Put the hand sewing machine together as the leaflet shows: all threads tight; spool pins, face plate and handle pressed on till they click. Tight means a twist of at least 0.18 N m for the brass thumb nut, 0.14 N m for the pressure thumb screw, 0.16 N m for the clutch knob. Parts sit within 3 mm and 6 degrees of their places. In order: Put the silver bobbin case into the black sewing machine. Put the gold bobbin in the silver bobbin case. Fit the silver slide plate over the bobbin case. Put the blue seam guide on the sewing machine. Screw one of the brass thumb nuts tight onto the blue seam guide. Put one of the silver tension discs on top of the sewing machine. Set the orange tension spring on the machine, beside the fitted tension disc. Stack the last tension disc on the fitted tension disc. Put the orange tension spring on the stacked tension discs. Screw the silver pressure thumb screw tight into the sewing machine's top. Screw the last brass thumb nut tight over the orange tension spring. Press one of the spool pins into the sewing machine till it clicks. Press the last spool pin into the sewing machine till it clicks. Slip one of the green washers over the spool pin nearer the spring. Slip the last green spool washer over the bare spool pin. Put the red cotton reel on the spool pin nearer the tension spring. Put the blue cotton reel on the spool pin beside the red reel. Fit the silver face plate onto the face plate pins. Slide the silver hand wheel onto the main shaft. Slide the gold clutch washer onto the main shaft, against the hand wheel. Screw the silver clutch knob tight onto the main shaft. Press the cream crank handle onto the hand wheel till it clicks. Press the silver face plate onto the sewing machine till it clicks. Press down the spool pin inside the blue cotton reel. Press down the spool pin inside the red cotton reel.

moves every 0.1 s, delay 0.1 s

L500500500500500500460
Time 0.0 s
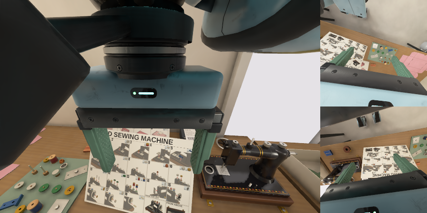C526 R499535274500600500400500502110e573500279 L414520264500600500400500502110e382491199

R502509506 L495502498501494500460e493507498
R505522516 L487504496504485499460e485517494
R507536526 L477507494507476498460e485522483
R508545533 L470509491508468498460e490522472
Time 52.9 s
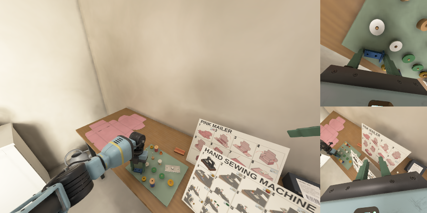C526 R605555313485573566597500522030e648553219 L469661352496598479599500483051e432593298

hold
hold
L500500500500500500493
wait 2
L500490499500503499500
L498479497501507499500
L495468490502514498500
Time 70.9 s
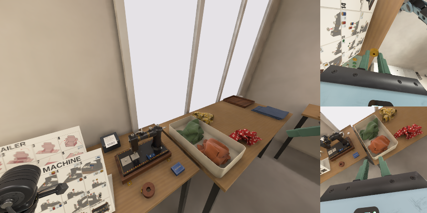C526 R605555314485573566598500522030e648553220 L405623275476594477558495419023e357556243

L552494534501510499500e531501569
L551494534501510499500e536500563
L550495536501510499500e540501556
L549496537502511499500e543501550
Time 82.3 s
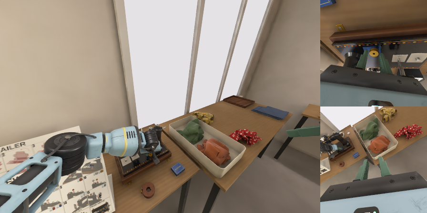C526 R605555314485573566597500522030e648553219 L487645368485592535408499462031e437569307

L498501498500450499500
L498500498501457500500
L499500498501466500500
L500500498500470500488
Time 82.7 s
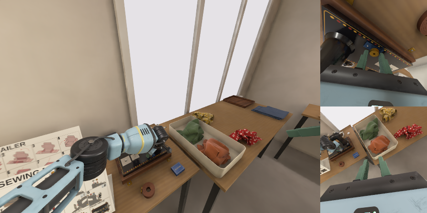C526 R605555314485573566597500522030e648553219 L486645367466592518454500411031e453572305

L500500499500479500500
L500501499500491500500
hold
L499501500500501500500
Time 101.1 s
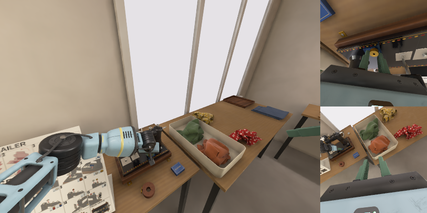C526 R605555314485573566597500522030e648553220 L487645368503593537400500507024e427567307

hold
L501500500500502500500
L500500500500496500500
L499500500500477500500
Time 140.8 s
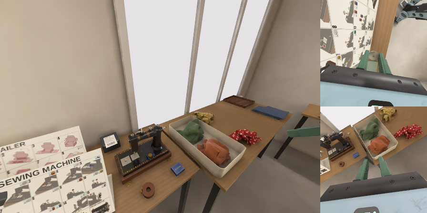C526 R605555313485573566597500522030e648553219 L391616274499600500535500406027e357557205

L552486533500513499500
L553486533500513499500
L553486532500513500500
L553486532500512500500
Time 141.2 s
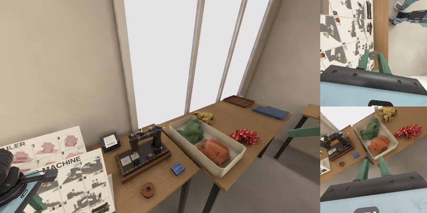C526 R605555313485573566598500522030e648553219 L414609288499600500516500401027e356553238

L554486532501511499500e521483573
L555486531501511499500
L555485529500510499500
L556486527500509499500
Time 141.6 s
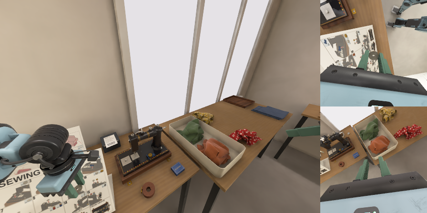C526 R605555314485573566598500522030e648553220 L438603302500600500500500400027e368546270

L556486526500509500500e544485554
L557486524500508500500e548484548
L557485522501507499500e549487541
L556486520501507499500e550490535
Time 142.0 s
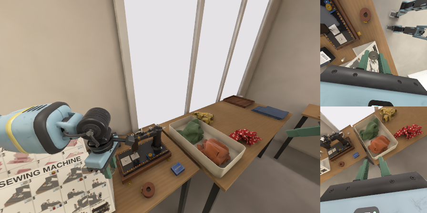C526 R605555314485573566598500522030e648553220 L463597313500600500487500401027e389539291

L547490515500506500500e543493527
L536493510500504500500e533495517
L520497505500502499500
L506498502
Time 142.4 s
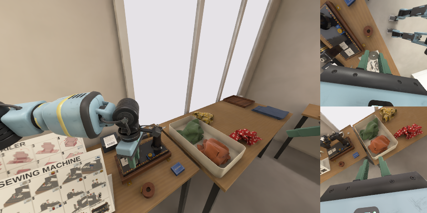C526 R605555314485573566597500522030e647553220 L479593317500600500481500402027e404537300

hold
hold
L500500500
B502503500
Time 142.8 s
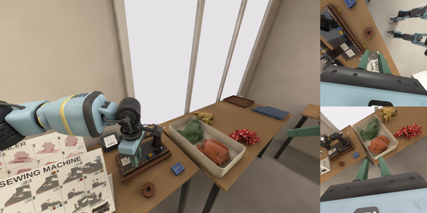C526 R605555314485573566597500522030e648553220 L479594318500600500481500402027e404537300

B506509499
B511517498
L497501502500500500500 B516524498
B519528498
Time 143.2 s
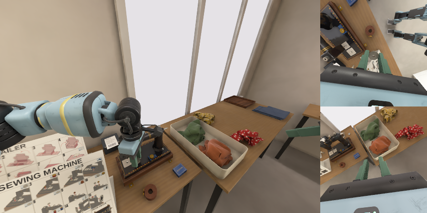C526 R605555314484573566597500522030e647553220 L479593318500600500481500402027e403537300

B521531498
B522531498
B520530498
B518526498
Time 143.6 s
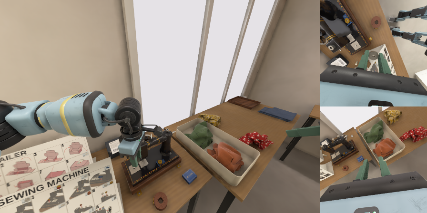C526 R605555314485573566597500522030e648553219 L479594317500600500481500402027e404537300

B515521498
B510515498
B505508499
hold
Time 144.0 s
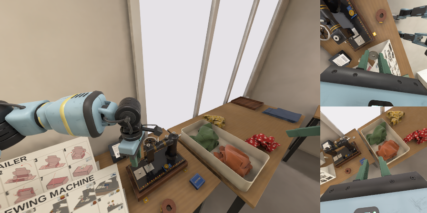C526 R605555314485573566598500522030e649553219 L480594317500600500481500402027e405537299

hold
hold
hold
hold
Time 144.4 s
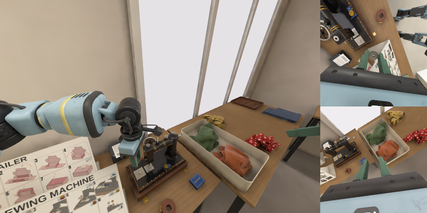C526 R605555314485573566597500522030e647553220 L479594318500600500481500402027e404537300

L505501511500505500500
L512501524500511500500
L518501535500515500500
L521500543501517500500
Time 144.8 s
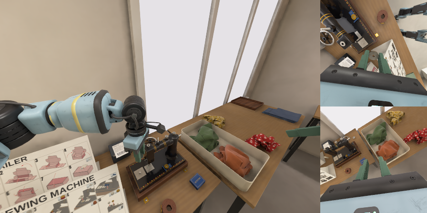C526 R605555314485573566597500522030e648553220 L484594327500600499467499406027e411539303

L522499546501518500500
L522498546501517499500
L521500546501516499500
L520505543501515500500
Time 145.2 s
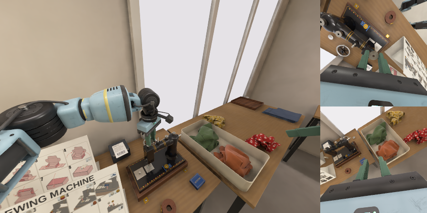C526 R605555314485573566598500522030e648553220 L494594347500600499444499417027e428541307

L515510532501512500500
L509512521501509500500
L504508510
L502503504
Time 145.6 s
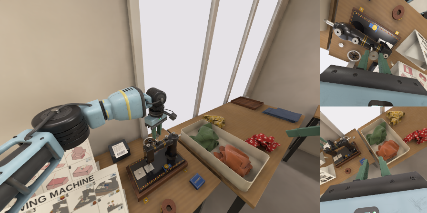C526 R605555314485573566597500522030e647553220 L499598357500600499433499426027e438545308

hold
L500500500500501500500
hold
hold
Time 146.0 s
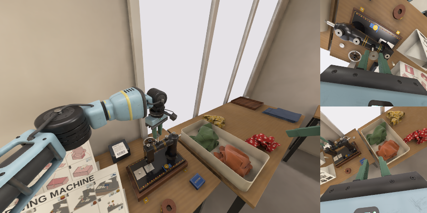C526 R605555314485573566597500522030e648553220 L499598357500600500432500426027e439545308

L500505501498500497500
L501510501497500496500
L501509501497500497500
L500504501
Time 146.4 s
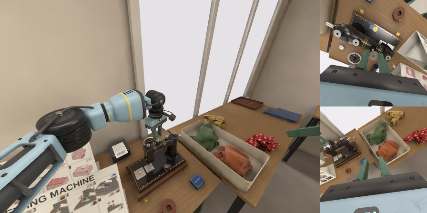C526 R605555314485573566597500522030e648553220 L499601357504600496432500426027e439547309

L500501500500500499500
hold
hold
hold
hold
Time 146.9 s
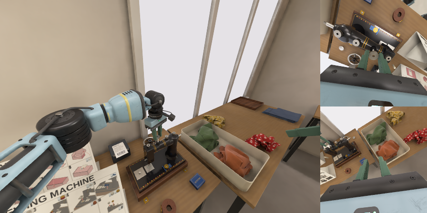C526 R605555314485573566597500522030e648553220 L499601358505600496432501426027e438547309

L500502500
L500504500
L500507500499500499500
L500514500
L500520500
L500523499500500501500
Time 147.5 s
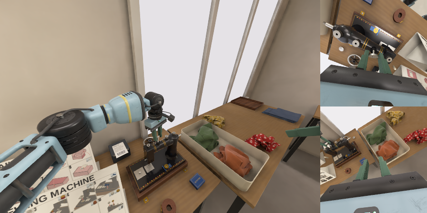C526 R605555314485573566597500522030e648553220 L499603358506600496432501426027e438548309

L499521499
L499516499
hold
hold
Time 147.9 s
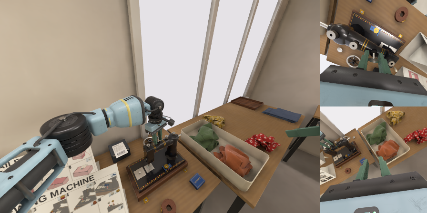C526 R605555314485573566597500522030e647553220 L500608358506600496433502426027e438551309

L499499499
L499490499
L500481500
L500479500
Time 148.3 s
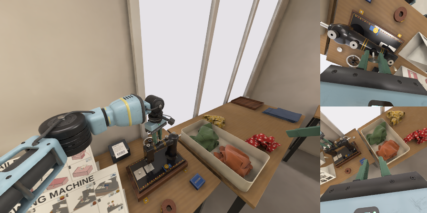C526 R605555314485573566597500522030e648553219 L499604357506600496432501426027e438549308

L500489499
L500498500
hold
L500500500
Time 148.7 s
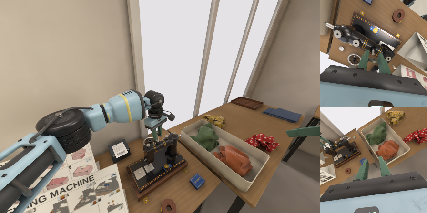C526 R605555314485573566597500522030e648553220 L499601357506600496432501426027e438548309

hold
L500501500
L500503501
L500505501
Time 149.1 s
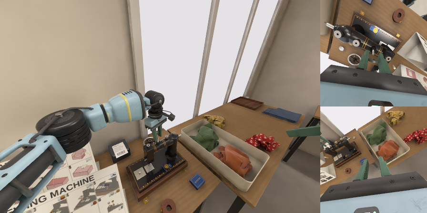C526 R605555314485573566597500522030e648553220 L499601358506600496432501426026e438548309

L500506501
L500511500
L500516500
L499517500
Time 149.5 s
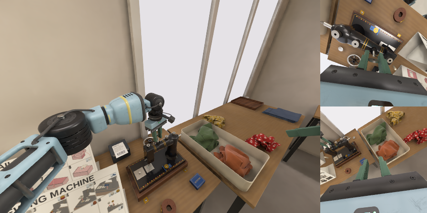C526 R605555314485573566597500522030e648553220 L499606358506600496432501426026e438550309

L499514500
L500509500
hold
hold
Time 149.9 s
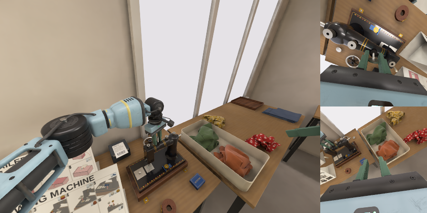C526 R605555314485573566597500522030e648553220 L499610358506600496433501426027e438552309

hold
L501499499500500500510
L501499499500500500506
hold
hold
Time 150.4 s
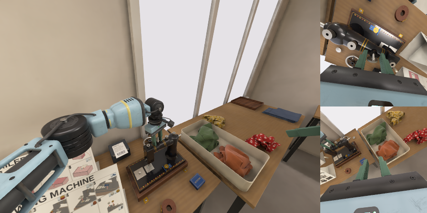C526 R605555314485573566597500522030e648553220 L499610358506600496433501426034e438552309

L500499500
L500490500
L501480500
L500475500
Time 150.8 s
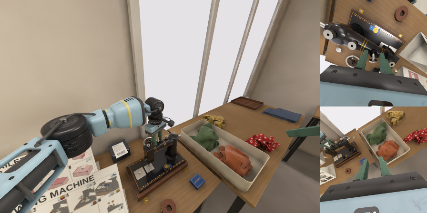C526 R605555314485573566597500522030e648553220 L499607358506600496433501426033e438550309

L498475498499499500500
L489474492499496501500
L477475484500493501508e468482496
L465476476500491500500e452482492
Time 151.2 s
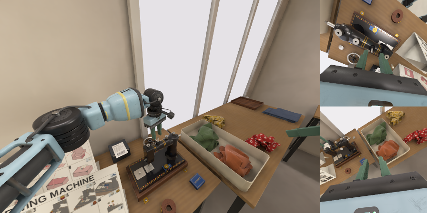C526 R605555314485573566597500522030e647553220 L497597356505600496435500424033e435545308

L457478469499490500500
L454482465499489501500
L453484463499488501500
L453484462499488501500
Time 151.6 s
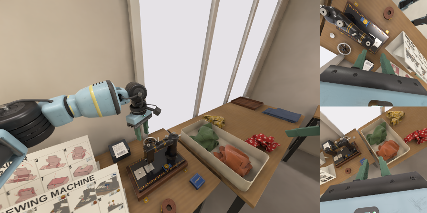C526 R605555314485573566597500522030e648553220 L477586342505600497449500414041e406538301

L453486461498487501500
L453488461498487501500
L453490460499487500500
L453491460499487501500e454498459
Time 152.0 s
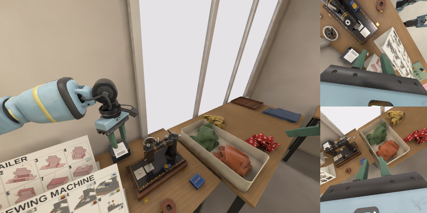C526 R605555314484573566597500522030e648553220 L456580325505600497466499406041e384537287

L454493459498487501500e459500457
L455495458498487501500e462506454
L455496458499487501500e464509449
L454499458499486501500e468511445
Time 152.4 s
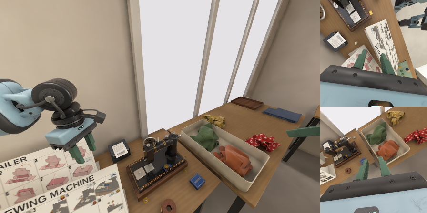C526 R605555314485573566597500522030e648553220 L438577309504600497483498401041e371538272

L455501457499486501500
L455503457499486501500
L455506457499486501500
L456508457499485501500
